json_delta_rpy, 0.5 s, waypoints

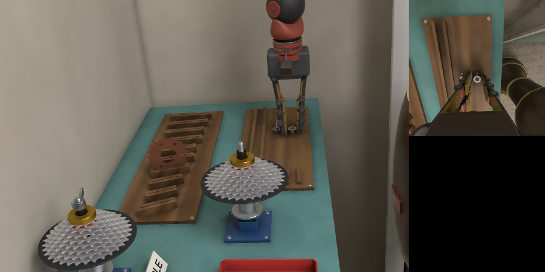R 358 -320 24, 0 0 -100, -100 9 0, 24. Base. Camera 446 867 577, 9 -90 -43, -99 -4 -12

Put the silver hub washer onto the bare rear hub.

{"arm": {"position": {"x": 0.0, "y": -0.2, "z": 0.2}, "grip": 0.11}}
